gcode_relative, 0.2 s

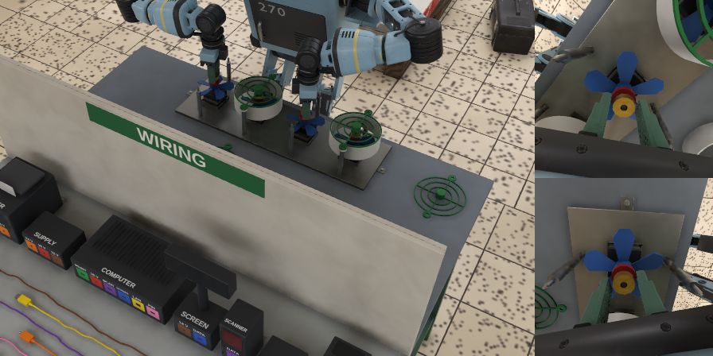R 350 -139 115, 0 0 -100, -98 -19 0, 34. L 382 188 115, 0 0 -100, 91 41 0, 34. Base. Camera 1823 712 1445, -63 -28 -73, -42 91 1

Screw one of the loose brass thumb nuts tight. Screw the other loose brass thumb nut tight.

T1 G91 G1 X0.0 Y0.0 Z0.0 A0.0 B0.0 C9.5 S34.0
T2 G91 G1 X0.0 Y0.0 Z1.0 A-0.1 B0.1 C9.0 S34.0
